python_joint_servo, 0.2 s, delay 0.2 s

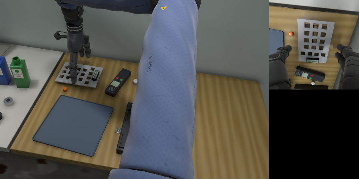R joints 108 -1 -113 76 -72 22 161, 825 176 68, 0 -1 -100, 99 11 0, 145, tips 0 -85 177, 15 83 178, -15 83 178. Torso joints 576. Base. Camera 41 -224 806, 69 14 -71, 25 -97 6
arm.servo_j([1.877, -0.024, -1.978, 1.324, -1.248, 0.387, 2.804])
arm.gripper.move(0.145)
arm.move_thumb(0.000, -0.085, 0.177)
arm.move_index(0.015, 0.083, 0.178)
arm.move_middle(-0.015, 0.083, 0.178)
torso.move(0.576)
base.move(0.000, 0.000, 0.000)

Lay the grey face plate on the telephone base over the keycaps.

arm.servo_j([1.864, -0.030, -1.975, 1.312, -1.246, 0.369, 2.827])
arm.move_thumb(0.000, -0.084, 0.177)
